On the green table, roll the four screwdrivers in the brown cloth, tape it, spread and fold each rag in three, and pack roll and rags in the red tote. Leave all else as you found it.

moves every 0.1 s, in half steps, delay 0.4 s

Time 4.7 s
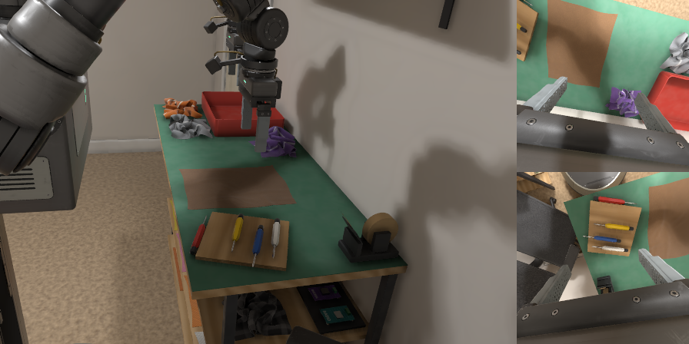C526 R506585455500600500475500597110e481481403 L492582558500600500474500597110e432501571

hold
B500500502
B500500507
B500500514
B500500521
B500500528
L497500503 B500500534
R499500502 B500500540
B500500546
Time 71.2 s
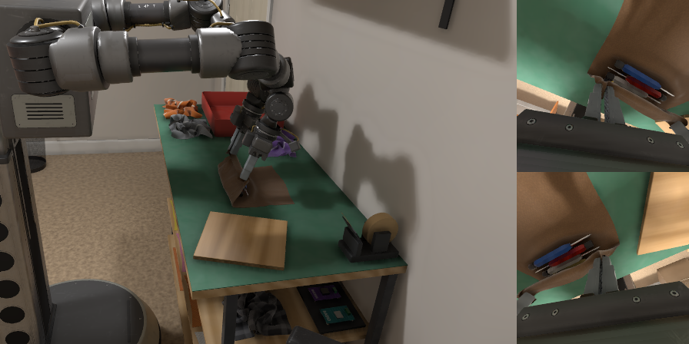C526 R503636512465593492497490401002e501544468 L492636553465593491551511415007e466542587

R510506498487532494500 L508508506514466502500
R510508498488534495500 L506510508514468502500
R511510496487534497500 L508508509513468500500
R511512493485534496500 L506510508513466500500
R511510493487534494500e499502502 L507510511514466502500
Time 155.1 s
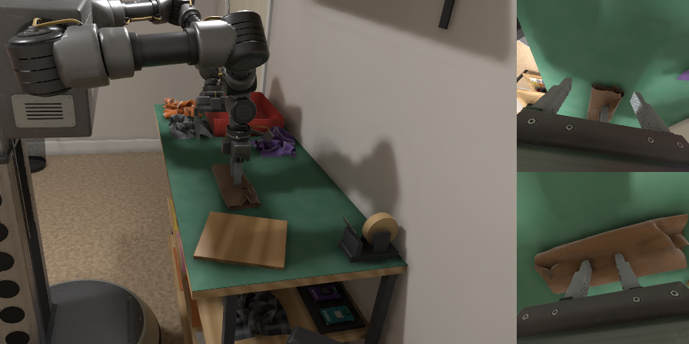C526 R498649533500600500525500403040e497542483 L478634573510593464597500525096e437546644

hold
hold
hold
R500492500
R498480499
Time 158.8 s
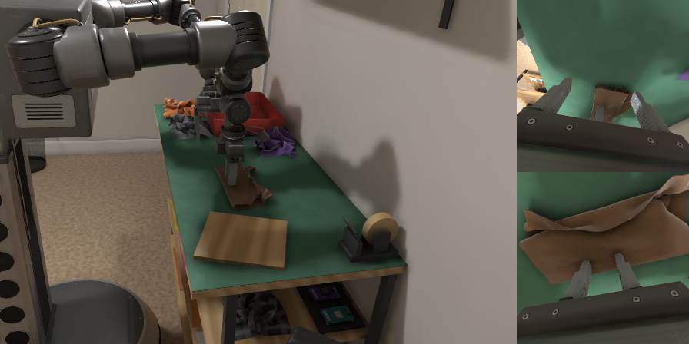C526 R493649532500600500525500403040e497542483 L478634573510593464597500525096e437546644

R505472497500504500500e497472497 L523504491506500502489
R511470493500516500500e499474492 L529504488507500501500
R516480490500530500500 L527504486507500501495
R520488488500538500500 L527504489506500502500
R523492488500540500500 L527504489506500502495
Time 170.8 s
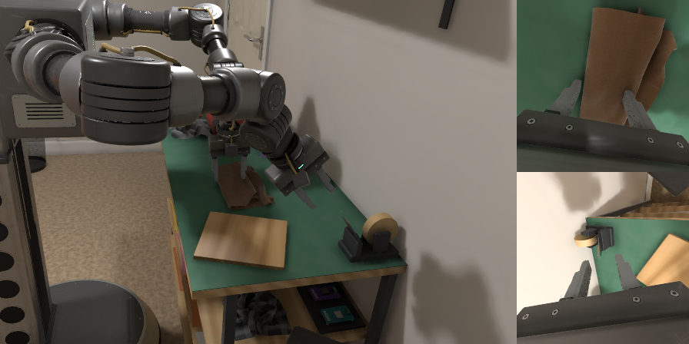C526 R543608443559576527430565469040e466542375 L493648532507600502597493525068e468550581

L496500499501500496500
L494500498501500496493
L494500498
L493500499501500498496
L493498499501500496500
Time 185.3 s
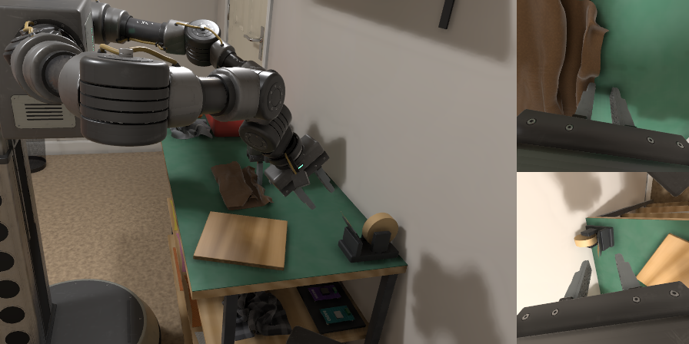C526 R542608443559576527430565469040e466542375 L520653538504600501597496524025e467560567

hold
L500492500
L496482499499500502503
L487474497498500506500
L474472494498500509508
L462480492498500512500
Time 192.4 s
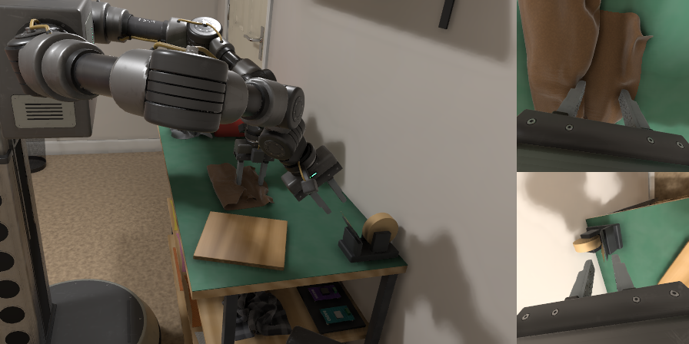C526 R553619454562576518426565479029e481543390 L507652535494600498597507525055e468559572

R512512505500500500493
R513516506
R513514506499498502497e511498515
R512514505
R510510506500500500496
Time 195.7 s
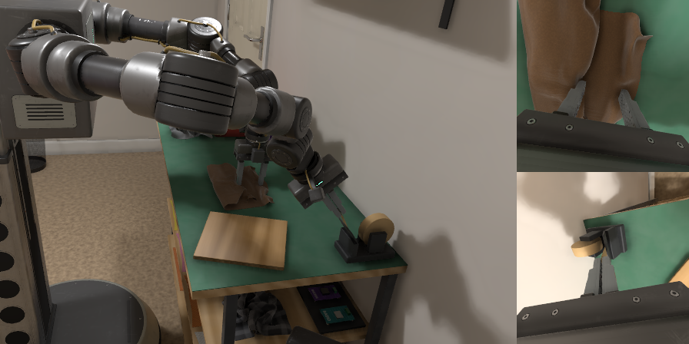C526 R557623455561577518426564479001e484545393 L507652535494600498597507525055e468558572

R488514498505500488500
R491516498503498487500
R496518499503500487500
R496520499505500488500
R496518502505500488500
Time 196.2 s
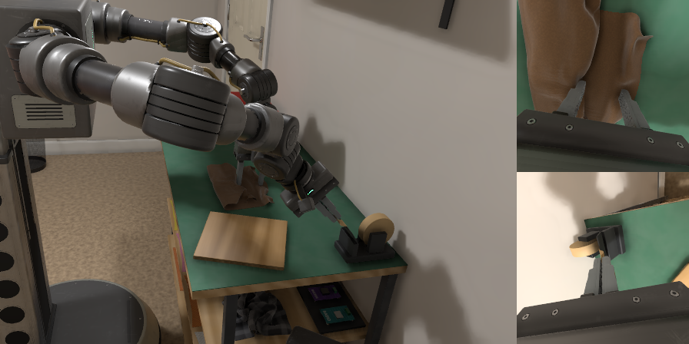C526 R555626454567571519431570481001e482549390 L507652535494600498597507525055e468559572

R499518502503500487500
R500518500503500487500
R503520500503500487500
R504520501502500488500
R507518504503500490500
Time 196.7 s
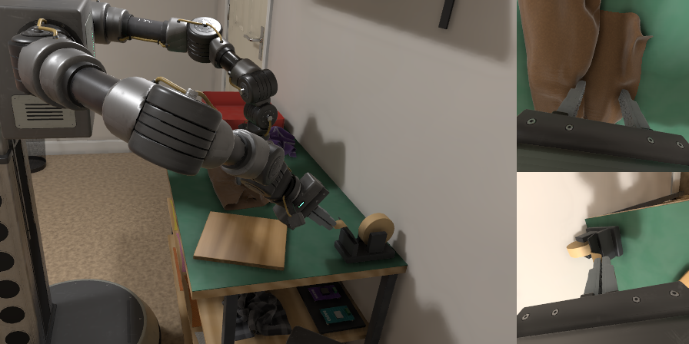C526 R553631454575562522440579483001e479555386 L507652535494600498597507525055e468559572

R509516502503500490500
R506516502502500491500
R504512501502500494500
R503508503
R502508501e499514502
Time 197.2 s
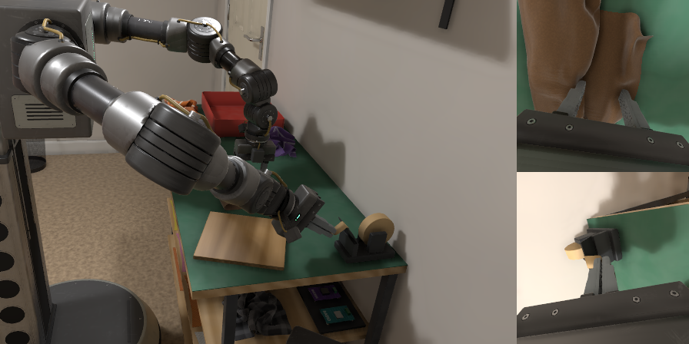C526 R554636455581553523449585486001e478562386 L507652535494600498597507525055e468559572

R500508500
R501506498
R502504501
R500504503
R499502502
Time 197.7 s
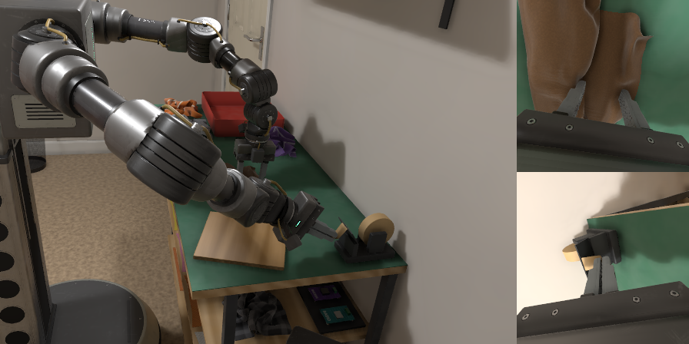C526 R555639455583550524452587487001e478566387 L507652535494600498597507525055e468559572

hold
hold
R490502499
R480500499
R470496498497500503500
R461496503496502507500
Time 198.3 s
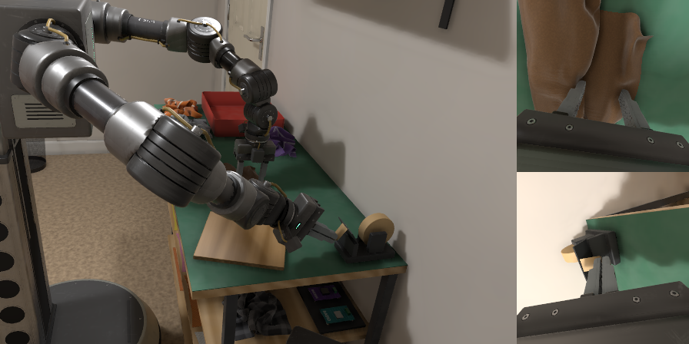C526 R556640455583550524452587487002e478567387 L507652535494600498597507525055e468559572

R451496511496502515500
R444490520497500516500
R442482532497500516500
R438482539496498517500
R436476548496496517500e528460526
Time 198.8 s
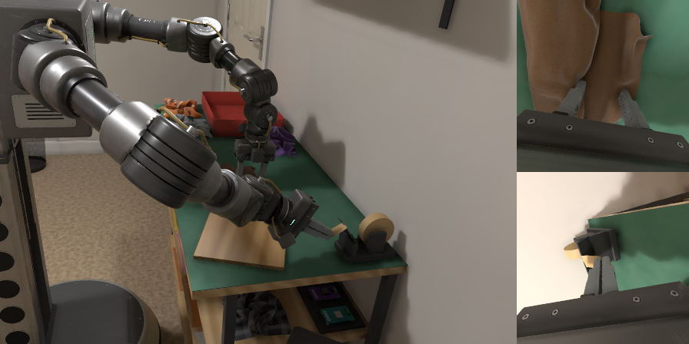C526 R552638454584550522452587487002e477567385 L507652535494600498597507525055e468558572

R440478546494498516500
R459482533497498510500
hold
hold
hold
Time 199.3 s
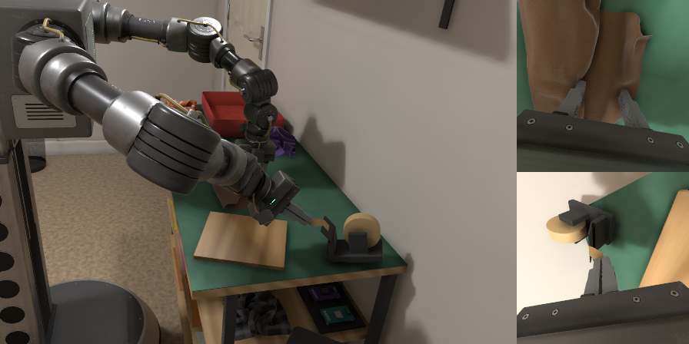C526 R539633462577560520441580486001e479560387 L507652535494600498597507525055e468558572

hold
R500502506500508500500
R506508505501520498500
R507514504502524494500
R507520501499524492500
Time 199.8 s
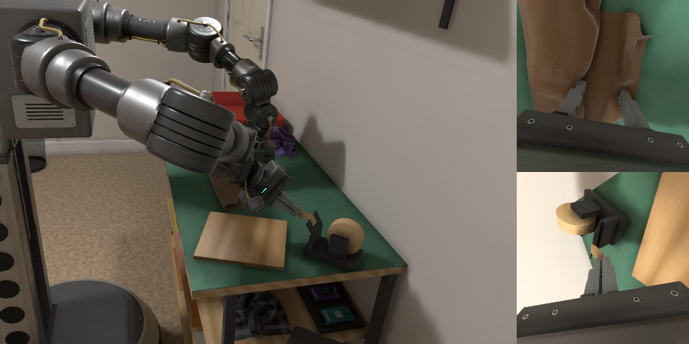C526 R535631465575564518438577485001e483557391 L507652535494600498597507525055e468558572

R508522496499526492500
R510520495501526493500
R511518496501524493500e538534592
R509520502500520494500e546496620
R513516498498520496500e546450644
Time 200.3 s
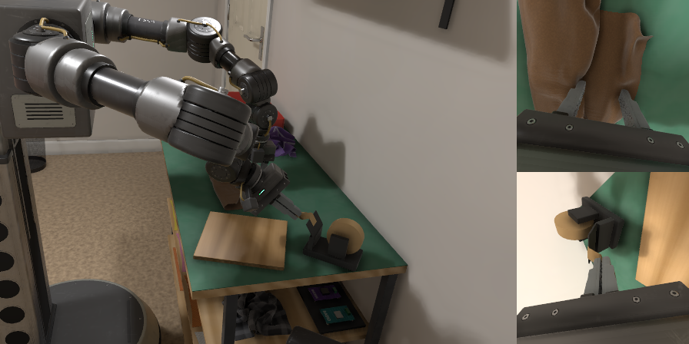C526 R536634466579561507439579494001e490559402 L507652535494600498597507525055e468559572

R519510493498522496500e534442636
R521508491498522496500e519466605
R516508490497518497500e508488567
R511508493498512499500e504500535
R505508497500506500500e504502514
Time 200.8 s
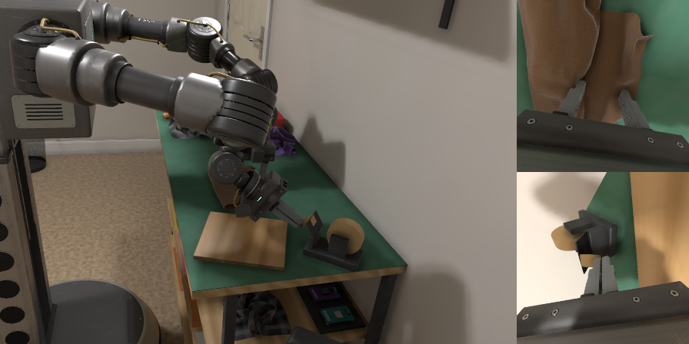C526 R537639466582557494444582505001e501559429 L507652535494600498597507525055e468559572

R504506498
R503506500
R500506500
R497508500
R497508503
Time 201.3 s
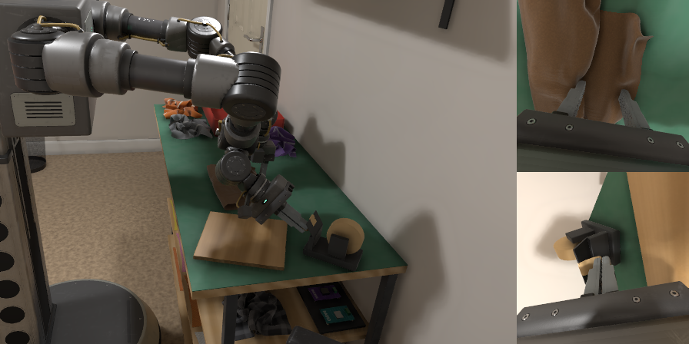C526 R541641463582554481447584513001e503555445 L507652535494600498597506525055e468558572

hold
hold
hold
R497508503
R497510503
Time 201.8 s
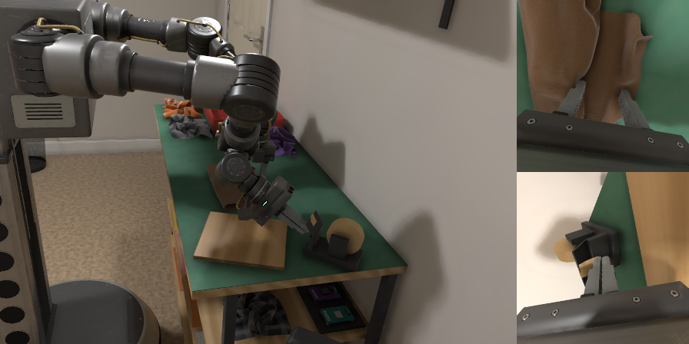C526 R541641463582553480448584512001e503556445 L507652535494600498597506525055e468559572

hold
R497512503
hold
hold
hold
R497504503
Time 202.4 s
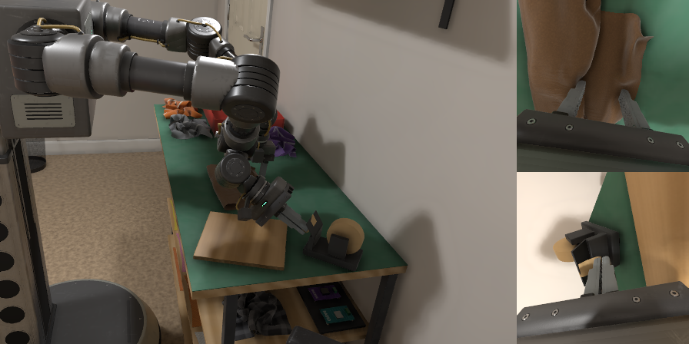C526 R541642463582553480448585512001e503557446 L507652535494600498597506525055e468559572

R497496503502500504500
R493488505502500507500e503472503
R489482507502500507500e502462513
R484478510502500510500e501454514
R481476510502502513500e498448512
R481476507504502517500e496450492
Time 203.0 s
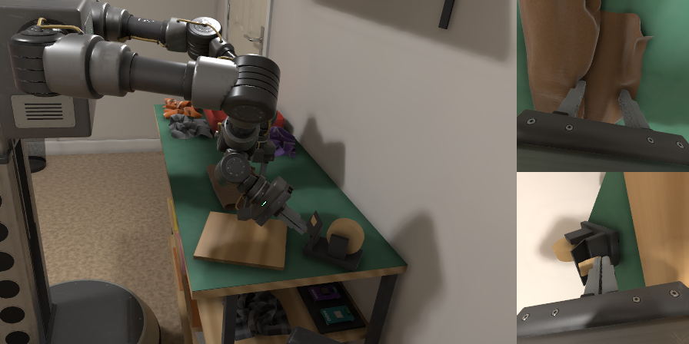C526 R541642464582554480448584513001e503556446 L507652535494600498597507525055e468559572

R486472507506504518500
R492470504504504519500
R499470502506504521500
R504470498506506521500
R508472496506506521500
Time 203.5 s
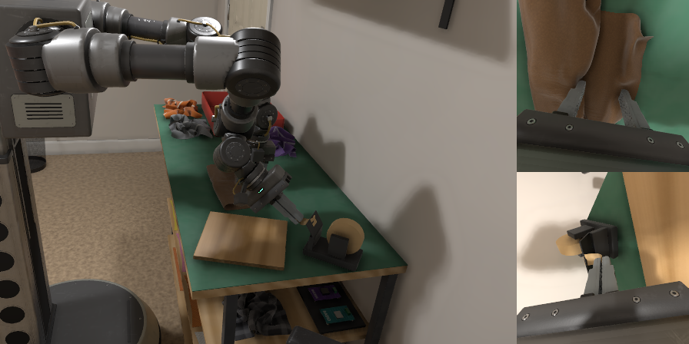C526 R537636466576562481440578515001e503544447 L507652535494600498597507525055e468559572

R512474495506506524500
R515476494508506525500e486484449
R518480494509506523500
R521486491509506523500
R522488492509506523500
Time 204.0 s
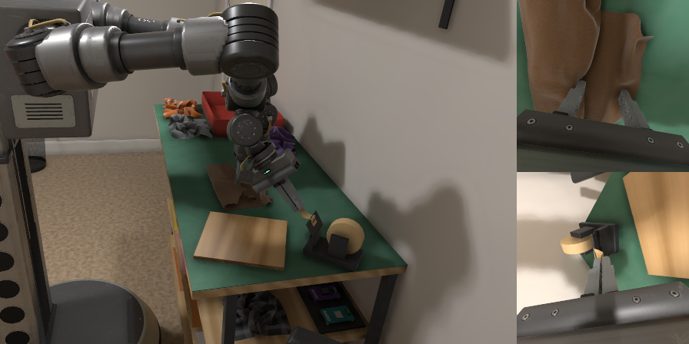C526 R536628465562576481427565522001e500533435 L507652535494600498597507525055e468559572

R522492492509504523500
R521496491509504523500
R521500491509504521500
R519502493509502521500
R516502493507502519500
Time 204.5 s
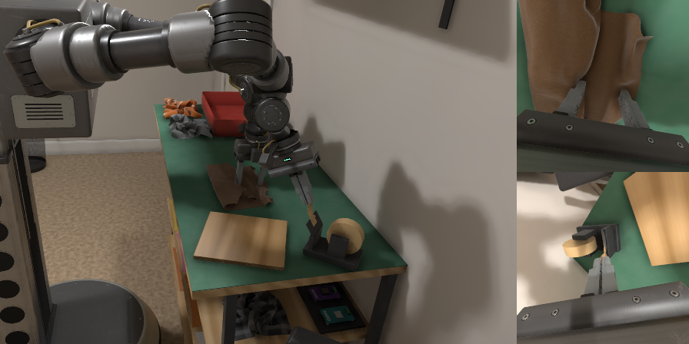C526 R541623464543589485416546530001e497530425 L507652535494600498597507525055e468559572

R512500495506502515500
R510500498504500508500
R507500498503500505500
R507500498500500506500
R508500496500500506500
